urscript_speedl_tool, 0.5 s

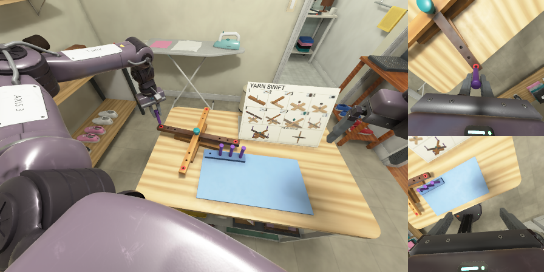R 355 266 185, 0 100 0, 88 0 -47, 110. L -231 478 529, 0 100 0, -83 0 -56, 19. Base. Head 28 51. Camera 642, 0 78 63, 100 0 0

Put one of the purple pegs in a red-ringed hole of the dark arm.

speedl(in_tool([0.000, 0.000, 0.000, 0.00, 0.00, 0.00]), a=5) # right
rq_move(0) # right
speedl(in_tool([0.000, 0.002, 0.025, 0.00, 0.00, 0.00]), a=5) # left
rq_move(254) # left
set_base([0.000, 0.000, 0.000])
set_head([0.00, 0.00])
